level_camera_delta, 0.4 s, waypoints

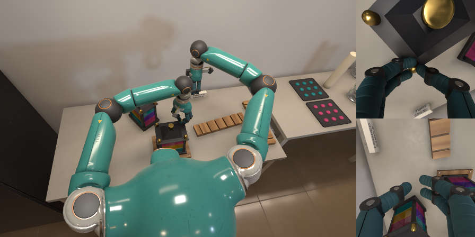R 98 709 709, -1 100 0, 21 0 -98, 12, tips 0 -15 145, 12 14 146, -12 14 146. L 38 771 564, 0 100 1, -87 -1 49, 2, tips 0 9 143, 12 -7 144, -12 -12 145. Base. Camera 953, 2 80 59, 100 -3 0

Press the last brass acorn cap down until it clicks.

R500500501500500500501t500500500i500500500m500500501 L500500500499500501498t500500499i500501500m500501500 B500500500
